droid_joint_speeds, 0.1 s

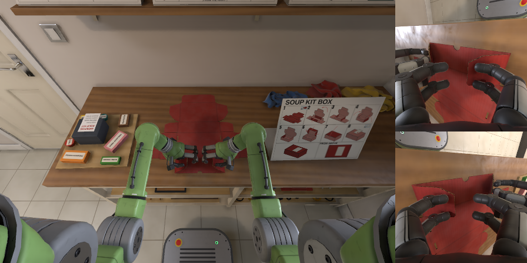R joints -1 -29 66 64 75 -122 -42, 434 -56 51, 0 54 -84, -1 84 54, 41, tips 18 -29 131, 18 28 131, -18 28 131, -18 -29 130. L joints -4 -31 69 61 73 -118 -41, 434 36 51, 0 -54 -84, -1 84 -54, 43, tips 18 30 130, 18 -29 130, -18 -29 130, -18 30 131. Torso joints 775. Base. Head 0 55. Camera 104 0 751, 57 0 -82, 0 -100 0

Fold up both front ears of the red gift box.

[0.00, 0.00, 0.00, 0.00, 0.00, 0.00, 0.00, 0.65, 0.000, -0.010, -0.005, 0.000, 0.000, 0.000, 0.000, 0.000, 0.000, 0.000, 0.000, 0.000, 0.00, 0.00, 0.00, 0.00, 0.00, 0.00, 0.00, 0.66, 0.000, 0.000, 0.000, 0.000, 0.000, 0.000, 0.000, 0.000, 0.000, 0.000, 0.000, 0.000, 0.000, 0.000, 0.000, 0.00, 0.00, 0.00]
